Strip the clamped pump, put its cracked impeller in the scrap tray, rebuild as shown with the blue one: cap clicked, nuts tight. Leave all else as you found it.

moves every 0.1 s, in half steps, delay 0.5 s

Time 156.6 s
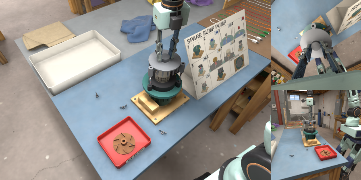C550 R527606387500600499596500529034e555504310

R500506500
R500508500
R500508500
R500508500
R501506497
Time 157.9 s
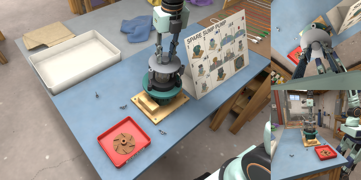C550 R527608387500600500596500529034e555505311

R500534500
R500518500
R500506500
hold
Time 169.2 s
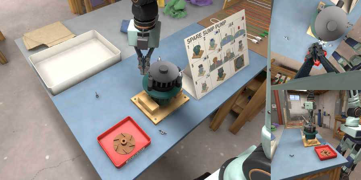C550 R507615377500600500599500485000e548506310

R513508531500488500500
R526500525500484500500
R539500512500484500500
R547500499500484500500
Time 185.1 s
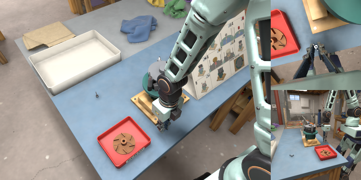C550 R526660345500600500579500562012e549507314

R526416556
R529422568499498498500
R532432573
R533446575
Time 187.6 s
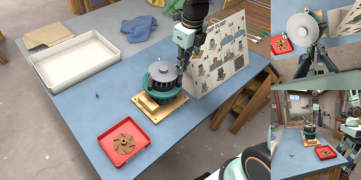C550 R543618381500600500577500564012e562503308

R500508500
hold
hold
R500502500500546500500
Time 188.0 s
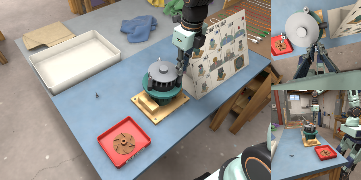C550 R543620381500600500577500564012e562503308

R500502500500594500500
R500502500501608502500
R500502500501602502512
R499502498500564500500
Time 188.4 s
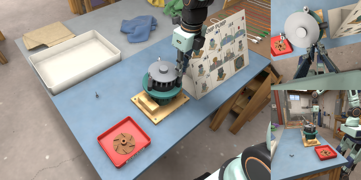C550 R543621381500600500577500564012e561503309

R497500499500522500500
hold
R501496502
R501478502
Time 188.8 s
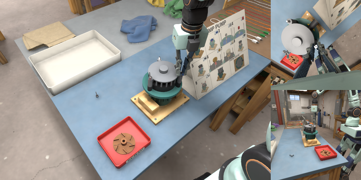C550 R543621381500600500600500504012e560503309

R504462498
R524472495
R543490492
R531500496
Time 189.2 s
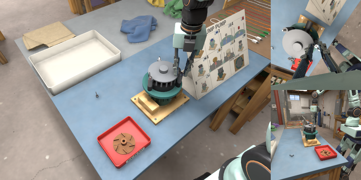C550 R543621381500600500599500485024e559503308

hold
R500500500
R500500500500500500475
hold
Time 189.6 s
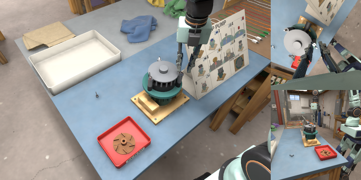C550 R548615380500600500599500486024e562502304

hold
hold
hold
hold
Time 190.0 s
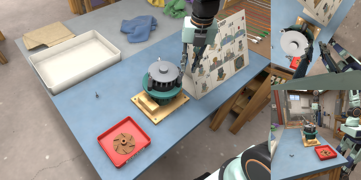C550 R549615380500600500599500485024e562501304

R500504500
R500522500
R499536498
R496528482500494500500
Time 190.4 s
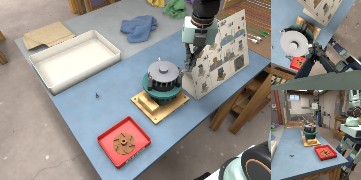C550 R549615380500600500599500485000e562501304

R488508468500486500500
R474498475500484500500
R461500488500484500500
R453502499500484500500
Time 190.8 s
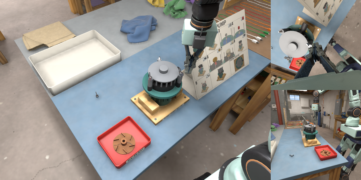C550 R549618380500600500599500485000e562502305

R452500506500484500500
R469500522500486500500
R486500538498486501500
R495500547500484500500
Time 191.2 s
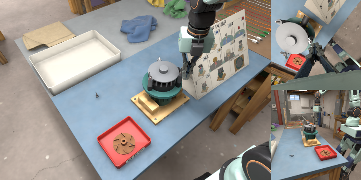C550 R544621375500600501600500496000e562501304

R501500547500484500500
R520500530500484500500
R537500520503484501500
R546500511503484501500
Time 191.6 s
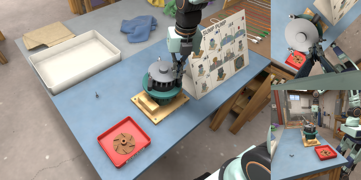C550 R537621378500600500600500506000e559502306

R549500505500484500500
R538500486499484498500
R524500468502486499500
R515500459502486499500
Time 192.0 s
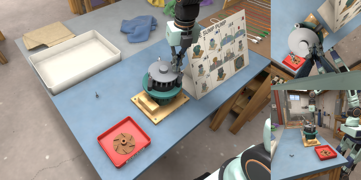C550 R540621386500600500598500520000e559505313

R509500455499484498500
R488500463499484498500
R470502470497484499500
R458502478498484501500
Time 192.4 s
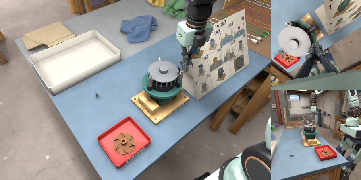C550 R547621385500600500595500531000e561504312

R454500485498484501500
R460500504500484500500
R468500525500484500500
R474500537500486500500
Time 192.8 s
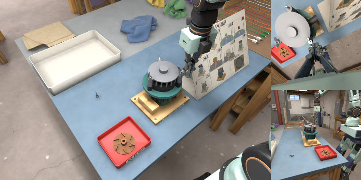C550 R548620377500600501591499541000e563502305

R480500541501484502500
R503500538500484500500
R524500535500484500500
R536500531501484502500
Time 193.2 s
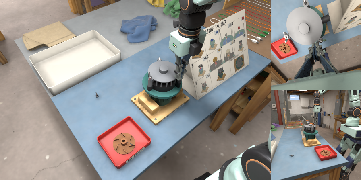C550 R539621376501600500585499552000e561502305

R539500525501486502500
R538500504502486499500
R536500482502484499500
R534500470502484499500
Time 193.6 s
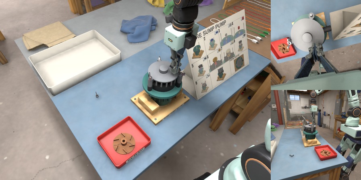C550 R537621384501600500578500562000e559504311

R530500465499484498500
R508500462499484498500
R487502460499486498500
R472502462499484498500
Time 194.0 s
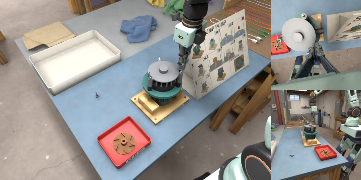C550 R545621387500600500570500571000e561505314

R467500465497484499500
R462498487500484500500
R460500509500484500500
R460502522498484501500
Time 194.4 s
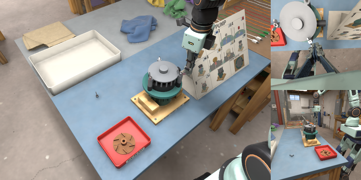C550 R549621380500600501561499579000e564502307

R462500528501484502500
R486500534500486500500
R505500542500484500500
R519500547501484502500
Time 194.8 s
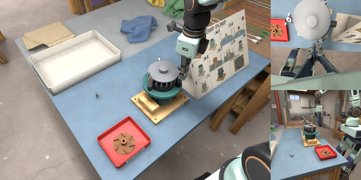C550 R542620375501600501551499586000e563501304

R525500541501486502500
R532500520500486500500
R540500500502484499500
R546500488502484499500
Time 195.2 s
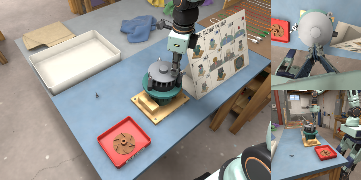C550 R537621381501600500541500591000e561503309

R544496485502486499500
R524480490
R504464494499496498500
R477474485
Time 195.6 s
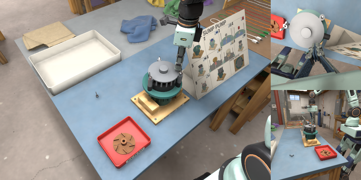C550 R543621387500600500528500596000e563505314

R458492474500500500534
R467500478
hold
hold
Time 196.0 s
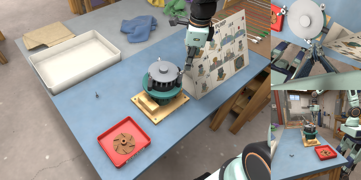C550 R549616385500600500521500598000e565503309

hold
hold
hold
hold
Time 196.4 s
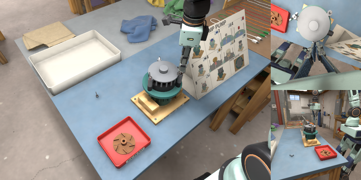C550 R543615381500600501521499598015e564502306

R498514501500490500500
R498526501500482500500
R500528500500478500500
R500522500500480500500
R499512498500488500500
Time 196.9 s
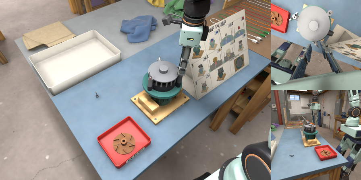C550 R543615381500600500521500598034e564502307

R500504500
hold
R500500500500500500475
hold
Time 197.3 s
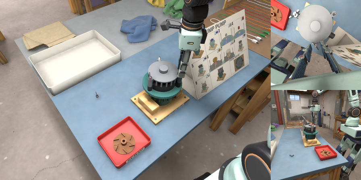C550 R543620381500600500508500600034e564503310

hold
hold
hold
hold
